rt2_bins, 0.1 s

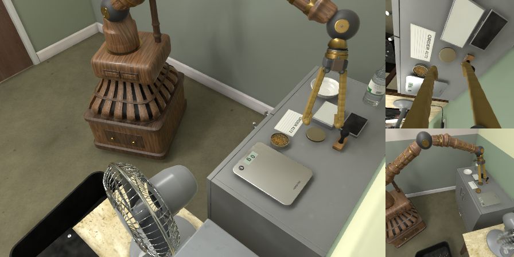R 583 1034 886, 41 2 -91, -8 100 -1, 83. Camera 1451 838 1709, -65 -21 -73, -26 96 -5

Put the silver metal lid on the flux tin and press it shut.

0 128 129 128 128 128 128 104
